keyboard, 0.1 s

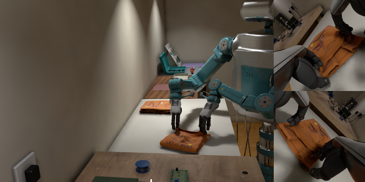R 171 568 1404, -1 100 -1, -29 -1 -96, 34, tips 15 22 124, 21 72 125, 4 71 125. L 304 569 1333, -1 100 0, 60 1 80, 34, tips 15 -22 125, 21 -71 126, 4 -72 126. Base. Camera 609, -2 25 97, 100 7 0

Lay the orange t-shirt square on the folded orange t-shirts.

R> d1 w3 i1 x1 L> d1 w2
